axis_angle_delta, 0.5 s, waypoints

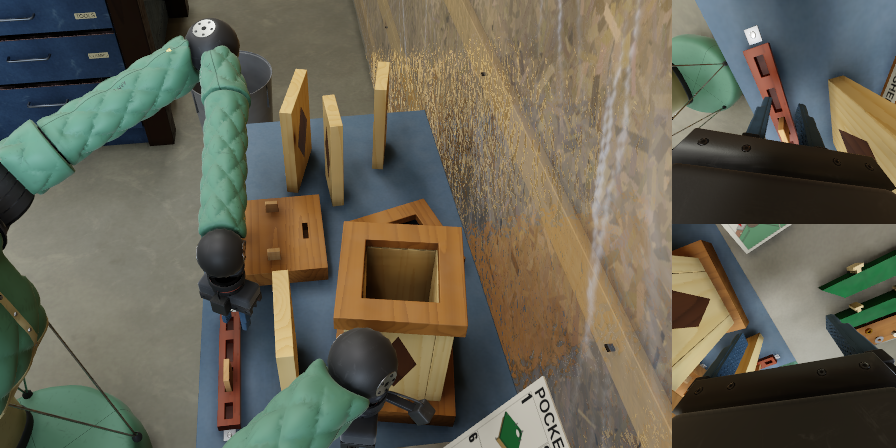R 870 -173 262, 0 0 -100, 0 -100 0, 110. L 591 118 101, 0 0 -100, 96 -28 0, 34. Camera 901 -590 1175, -10 67 -73, 99 12 -2

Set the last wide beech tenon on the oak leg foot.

right position: 0.0 -0.1 -0.1; rotation: 0.96 0.01 0.26 0.1
left position: -0.5 -9.1 -1.4; rotation: -0.01 0.00 1.00 26.8
